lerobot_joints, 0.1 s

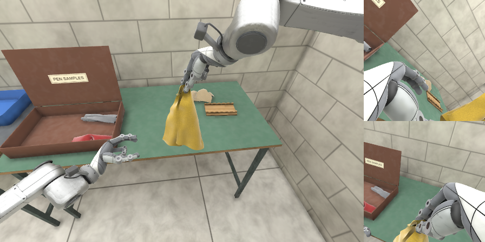R joints 92 69 -65 117 -100 64 -96, 547 -75 1254, -1 42 -91, 100 1 -1, 0, tips 17 44 135, 26 58 137, 9 54 137, -11 47 60. L joints 10 59 -31 120 -155 5 -64, 514 121 1036, 19 -98 -8, -98 -19 2, 59, tips 12 -13 134, 26 -89 136, 7 -89 135, -11 -43 71. Torso joints 805. Base. Camera 134 -10 1509, 72 -9 -69, -12 -99 0
{"right_j1.pos": 91.7, "right_j2.pos": 68.8, "right_j3.pos": -65.3, "right_j4.pos": 117.3, "right_j5.pos": -99.9, "right_j6.pos": 64.0, "right_j7.pos": -96.3, "right_grip.pos": 0, "right_thumb_x.pos": 17.4, "right_thumb_y.pos": 44.2, "right_thumb_z.pos": 135.1, "right_index_x.pos": 26.2, "right_index_y.pos": 58.0, "right_index_z.pos": 136.6, "right_middle_x.pos": 8.6, "right_middle_y.pos": 54.1, "right_middle_z.pos": 136.5, "right_ring_x.pos": -10.8, "right_ring_y.pos": 46.8, "right_ring_z.pos": 60.2, "left_j1.pos": 10.2, "left_j2.pos": 58.6, "left_j3.pos": -31.3, "left_j4.pos": 119.8, "left_j5.pos": -154.5, "left_j6.pos": 4.9, "left_j7.pos": -63.6, "left_grip.pos": 57, "left_thumb_x.pos": 12.5, "left_thumb_y.pos": -13.4, "left_thumb_z.pos": 134.1, "left_index_x.pos": 25.9, "left_index_y.pos": -88.8, "left_index_z.pos": 135.7, "left_middle_x.pos": 7.3, "left_middle_y.pos": -89.1, "left_middle_z.pos": 135.0, "left_ring_x.pos": -10.8, "left_ring_y.pos": -43.3, "left_ring_z.pos": 71.5, "t1.pos": 804.5, "forward.pos": 0.0, "left.pos": 0.0, "turn_left.pos": 0.0}

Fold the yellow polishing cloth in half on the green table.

{"right_j1.pos": 91.8, "right_j2.pos": 68.9, "right_j3.pos": -65.2, "right_j4.pos": 117.4, "right_j5.pos": -100.0, "right_j6.pos": 63.9, "right_j7.pos": -96.1, "right_grip.pos": 0, "right_thumb_x.pos": 20.3, "right_thumb_y.pos": 70.5, "right_thumb_z.pos": 124.1, "right_index_x.pos": 22.1, "right_index_y.pos": 43.0, "right_index_z.pos": 130.4, "right_middle_x.pos": 5.1, "right_middle_y.pos": 40.7, "right_middle_z.pos": 128.8, "right_ring_x.pos": -10.8, "right_ring_y.pos": 46.9, "right_ring_z.pos": 60.2, "left_j1.pos": 10.7, "left_j2.pos": 58.9, "left_j3.pos": -31.7, "left_j4.pos": 119.9, "left_j5.pos": -155.9, "left_j6.pos": 4.6, "left_j7.pos": -62.5, "left_grip.pos": 57, "left_thumb_x.pos": 11.9, "left_thumb_y.pos": -13.3, "left_thumb_z.pos": 134.1, "left_index_x.pos": 25.8, "left_index_y.pos": -89.0, "left_index_z.pos": 135.7, "left_middle_x.pos": 7.3, "left_middle_y.pos": -89.2, "left_middle_z.pos": 135.0, "left_ring_x.pos": -10.7, "left_ring_y.pos": -43.1, "left_ring_z.pos": 71.0, "t1.pos": 804.5, "forward.pos": 0.2, "left.pos": 0.0, "turn_left.pos": 0.0}
